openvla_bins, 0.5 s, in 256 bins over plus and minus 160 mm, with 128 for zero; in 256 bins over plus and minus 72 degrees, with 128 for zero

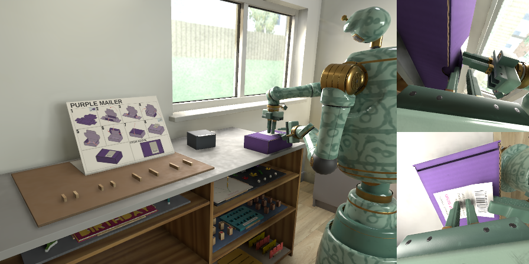R 412 -3 1527, -3 97 25, 66 21 -72, 15. L 451 -1 1478, -36 -1 93, -8 -100 -4, 18. Base. Camera 440, 1 -97 -23

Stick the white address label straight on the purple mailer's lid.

128 129 128 128 128 128 33 124 127 102 114 129 122 42 128 128 128
